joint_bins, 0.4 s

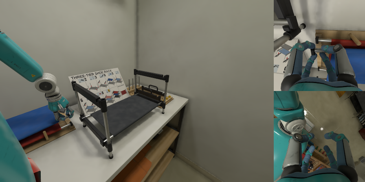R joints 145 65 -18 114 21 112 144, -81 -306 709, -1 -19 -98, -100 0 1, 40, tips 0 -27 123, 27 0 123, 0 27 123, -27 0 123. L joints 15 99 -76 95 -101 21 -120, 215 666 90, 13 15 -98, -70 -69 -20, 21, tips 0 16 121, 24 0 122, 0 -18 122, -9 0 121. Torso joints 609. Base. Head 43 23. Camera 143 63 439, 67 63 -39, 68 -73 0

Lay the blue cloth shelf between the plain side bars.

128 128 128 128 128 128 128 82 128 128 128 128 128 128 128 128 128 128 128 128 129 137 129 135 135 130 123 9 128 123 120 124 128 116 128 133 115 133 128 115 128 128 128 128 128 128
